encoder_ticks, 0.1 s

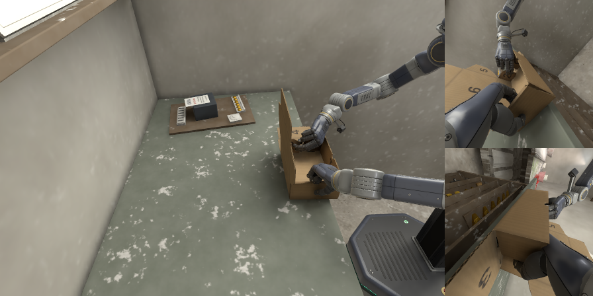R joints 61 40 -90 97 53 -28 -86, 578 -109 895, 88 -2 -48, 3 100 1, 0, tips 16 44 122, 23 56 124, 6 54 124, -10 43 56, -22 42 51. L joints 46 84 -107 79 -47 37 87, 560 116 898, 37 -15 -92, 4 99 -15, 15, tips 15 -37 122, 23 -68 125, 6 -67 125, -10 -42 60, -22 -40 55. Torso joints 573. Base. Camera 793 697 1575, 7 -77 -64, -100 -2 -9
2747,2506,1029,3148,2655,1726,1074,0,16,44,122,23,56,124,6,54,124,-10,43,56,-22,42,51,2568,3004,830,2946,1515,2470,3043,15,15,-37,122,23,-68,125,6,-67,125,-10,-42,60,-22,-40,55,573,0,0,2048

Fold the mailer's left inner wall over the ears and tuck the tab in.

2751,2507,1021,3143,2664,1739,1060,0,16,69,108,21,43,118,4,33,108,-10,44,55,-21,42,51,2597,2951,869,2923,1545,2506,2985,0,17,-50,117,22,-56,122,5,-54,120,-11,-42,60,-21,-40,54,573,0,0,2048
